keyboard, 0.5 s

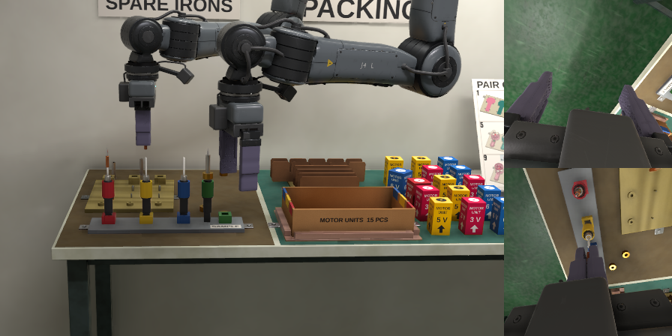R -211 339 1408, 0 100 0, -10 0 100, 5. L -14 322 1113, 0 100 0, -33 0 94, 94. Base. Camera 528, 1 27 96, 100 -3 0

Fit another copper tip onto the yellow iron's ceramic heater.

R> d1 f4 s1
